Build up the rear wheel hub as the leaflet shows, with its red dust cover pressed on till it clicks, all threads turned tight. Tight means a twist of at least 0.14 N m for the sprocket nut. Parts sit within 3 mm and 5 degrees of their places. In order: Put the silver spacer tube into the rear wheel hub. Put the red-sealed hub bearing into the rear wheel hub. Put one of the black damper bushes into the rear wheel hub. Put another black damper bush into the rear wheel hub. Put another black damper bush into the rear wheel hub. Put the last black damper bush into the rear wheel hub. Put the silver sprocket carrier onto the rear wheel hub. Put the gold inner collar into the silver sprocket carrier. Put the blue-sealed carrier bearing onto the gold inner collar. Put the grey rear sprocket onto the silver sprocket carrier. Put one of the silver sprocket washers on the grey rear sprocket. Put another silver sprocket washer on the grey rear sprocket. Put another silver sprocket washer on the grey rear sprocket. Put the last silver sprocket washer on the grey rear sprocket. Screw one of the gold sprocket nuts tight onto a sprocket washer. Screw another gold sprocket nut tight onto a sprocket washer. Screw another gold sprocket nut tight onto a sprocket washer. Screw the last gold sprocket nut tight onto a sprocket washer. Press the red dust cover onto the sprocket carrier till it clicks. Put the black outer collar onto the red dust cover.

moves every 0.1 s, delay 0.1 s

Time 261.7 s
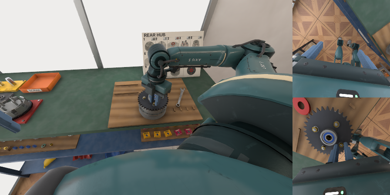C547 R507596332500600501587500450018e582543333 L408562271500600500579501561110e373525209 E462547

R500500500500446500500
R500500500500446500500
R500500500500447500500
R500502500500454500500
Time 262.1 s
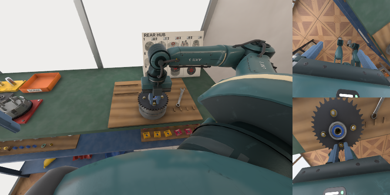C547 R507596331500600500597500526018e582544333 L408562271500600500579501561110e373525209 E462547

R500506500500467500500
R500507500500482500500
R500504500500492500500
R500501500
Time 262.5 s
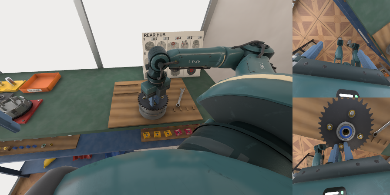C547 R507598331500600500583500556018e582545333 L408562271500600500579501561110e373525209 E462547

hold
R500500500500501500482
hold
hold
hold
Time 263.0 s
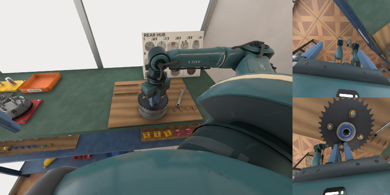C547 R507598331500600500583500556018e582545333 L408562271500600500579501561110e373525209 E462547

hold
hold
R500500500500503500500
R500500500500521500500e501497500
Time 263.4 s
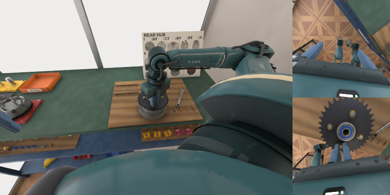C547 R507598331500600500583500555012e582545333 L408562271500600500579501561110e373525209 E462547

R500500500500540500500
R500500500500550500500
R500500500500552500500
R500500500500552500500
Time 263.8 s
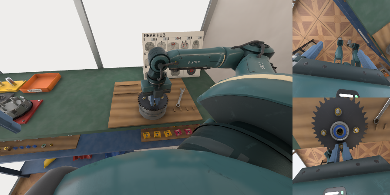C546 R507598331500600500600500501012e582545333 L408562271500600500579501561110e373525209 E462547

R500500500500552500500
R500500500499553500500e501499500
R500500500499552500500
R500500500500552500500
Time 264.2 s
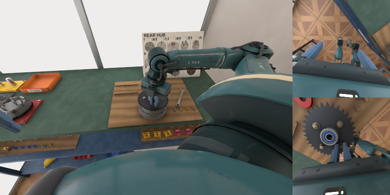C546 R507598331500600500573500432012e582545333 L408562271500600500579501561110e373525209 E462547

R500500500500552500500
R500500500500552500500
R500500500500552500500e501499500
R500500500500552500500
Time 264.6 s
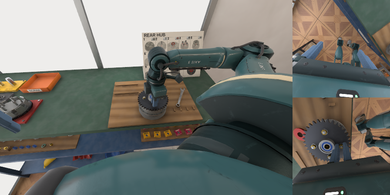C546 R507598331500600500506500400012e582545333 L408562271500600500579501561110e373525209 E462547

R500500500500552500500
R500500500500552500500
R500500500500552500500
R500500500500553500500e499497501
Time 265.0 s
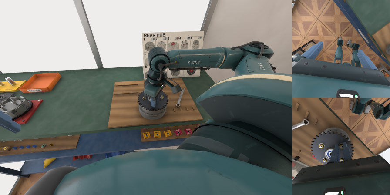C547 R507598331500600501435501424012e582545333 L408562271500600500579501561110e373525209 E462547

R500500500499552500500
R500500500499553500500
R500500500500552500500
R500500500500552500500
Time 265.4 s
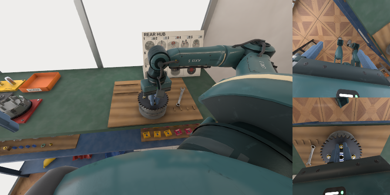C547 R507597331500600500401500489012e582544333 L408561271500600500579501561110e373524209 E462547

R500500500500549500500
R500500500500531500500
R500500500500512500500
hold
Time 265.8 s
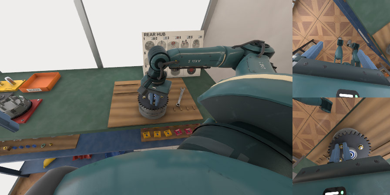C547 R507597331500600500410500543012e582544333 L408561271500600500579501561110e373525209 E462547

hold
R500500500500500500510
R500500500500500500506
hold
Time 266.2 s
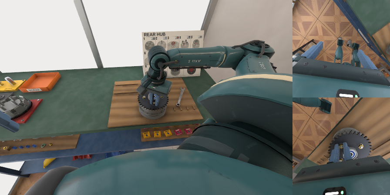C547 R507597331500600500410500544018e582544333 L408561271500600500579501561110e373525209 E462547

hold
R500499500500499500500
R500496500500492500500
R500492500500483500500
R500493500500468500500
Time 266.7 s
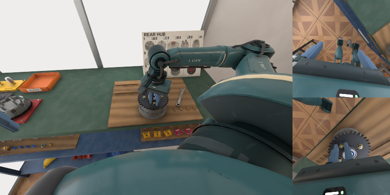C547 R507596331500600500406500533018e582544333 L408561271500600500579501561110e373525209 E462547

R500497500500454500500
R500500500500447500500e500497500
R500500500500447500500
R500500500500447500500
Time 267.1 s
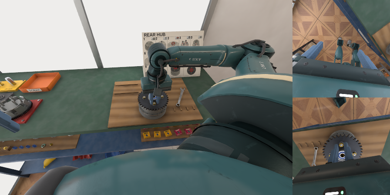C546 R507596331500600500407500463018e582544333 L408562271500600500579501561110e373525209 E462547

R500501500500447500500
R500500501500447500500
R500500500500446500500
R500500500500446500500
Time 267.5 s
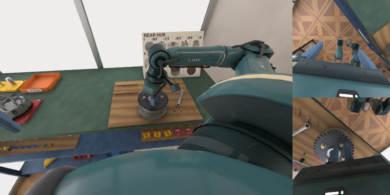C547 R507596332501600500460500408018e582544333 L408562271500600500579501561110e373525209 E462547

R500500500500447500500e502498500
R500500500500447500500
R500500500500446501500
R500500500500446500500
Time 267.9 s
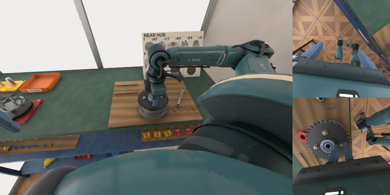C546 R507596331500600500535500406018e582544333 L408562271500600500579501561110e373525209 E462547

R500500500500446500500
R500500500500446500500
R500500500500447500500e502498500
R500500500500446500500
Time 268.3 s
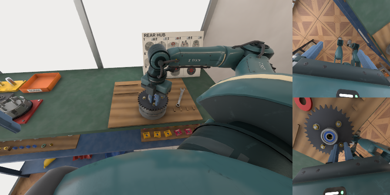C546 R507596331500600500591500459018e582544333 L408562271500600500579501561110e373525209 E462547

R500500500500446500500
R500500500500446500500
R500501500500449500500
R500504500500460500500
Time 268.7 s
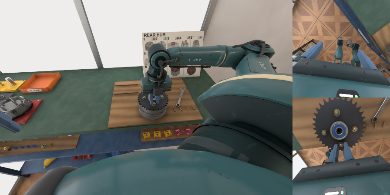C546 R507596331500600500594500534018e582544333 L408562271500600500579501561110e373525209 E462547

R500508500500474500500
R500507500500488500500
R500503500500496500500
R500500500
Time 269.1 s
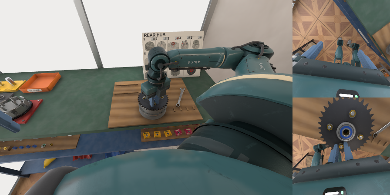C547 R507598331500600500583500556018e582545333 L408562271500600500579501561110e373525209 E462547

hold
R500500500500501500482
hold
hold
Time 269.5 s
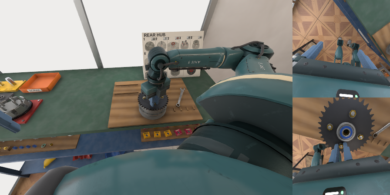C546 R507598332500600500583500556013e582545333 L408562271500600500579501561110e373525209 E462547

hold
R500500500500503500500
R500500500500521500500e501497500
R500500500500540500500
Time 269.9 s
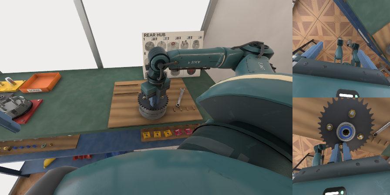C547 R507598331500600500589500545012e582545333 L408562271500600500579501561110e373525209 E462547

R500500500500550500500
R500500500500552500500
R500500500500552500500
R500500500500552500500
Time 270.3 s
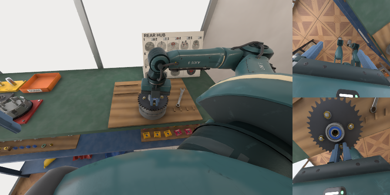C547 R507599331500600501596500473012e582545333 L408563271500600500579501561110e372525209 E462547

R500500500499552500500
R500500500499552500500e501498500
R500500500500553500500
R500500500500552500500
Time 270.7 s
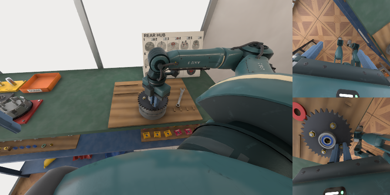C546 R507599331500600500551500414012e582545333 L408562271500600500579501561110e372525209 E462547

R500500500500552500500
R500500500500552500500
R500500500500553500500
R500500500500552500500e499497501
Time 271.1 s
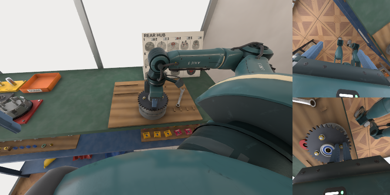C546 R507599331500600500478500402012e582546333 L408562271500600500579501561110e373525209 E462547

R500500500500552500500
R500500500500553500500
R500500500500552500500
R500500500500552500500
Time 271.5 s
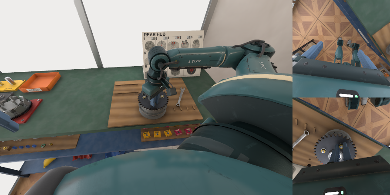C547 R507598331500600501417500445012e582544333 L408561271499600500579501561110e373525209 E462547

R500500500499553500500
R500500500499552500500
R500500500500552500500
R500500501500549500500
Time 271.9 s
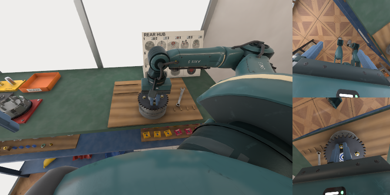C547 R507598331500600500402500517012e582545333 L408561271500600500579501561110e373525209 E462547

R500500501500531500500
R500500500500512500500
hold
hold
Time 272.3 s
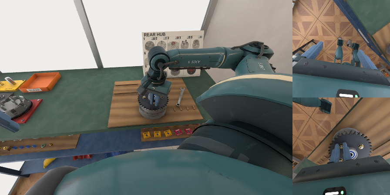C547 R507598331500600500410500544012e582545333 L408561271500600500579501561110e373525209 E462547

R500500500500500500510
R500500500500500500506
hold
hold
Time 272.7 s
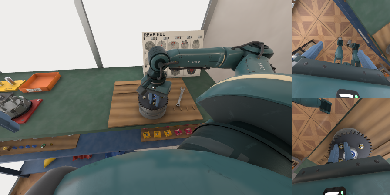C547 R507598331500600500410500544018e582545333 L408561271500600500579501561110e373525209 E462547

R500499500500499500500
R500495500500492500500
R500491500500483500500e501495500
R500493500500467500500e501495500
R500497500500454500500e501498500
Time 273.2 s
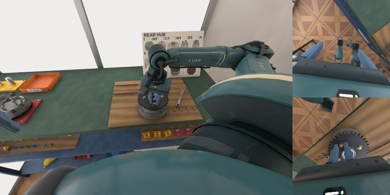C546 R507596331500600500402500519018e582545333 L409563271500600500579501561110e373525209 E462547

R500501500500448500500
R500500501500447500500
R500500500500447500500
R500500500500446500500
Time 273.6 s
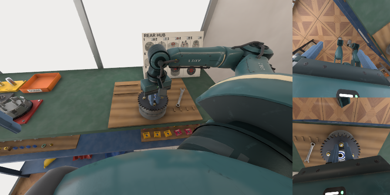C547 R507596332500600500415500447018e582545333 L408563271500600500579501561110e373525209 E462547

R500500500500445500500e499497501
R500500500500445500500
R500499500500447501500
R500499500500447501500
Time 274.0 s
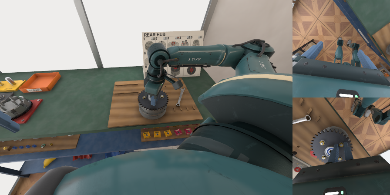C547 R507595331500600500478500402018e582544333 L408562271500600500579501561110e373525209 E462547

R500500500500446500500
R500501500500446500500
R500501500500446500500
R500500500500446500500
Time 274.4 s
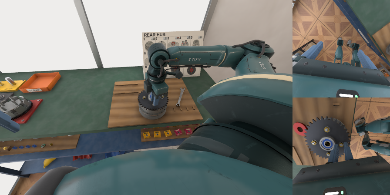C547 R507595331500600500553500415018e582544333 L408562271500600500579501561110e373525209 E462547

R500499500500446500500e501498500
R500500500500446500500
R500500500500446500500
R500500500500446500500
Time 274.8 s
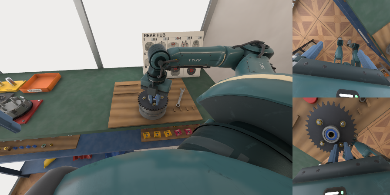C546 R507596331500600500598500478018e582545333 L408562271500600500579501561110e373525209 E462547

R500500500500447500500
R500501500500448500500
R500505500500460500500e502499500
R500509500500474500500e501498500
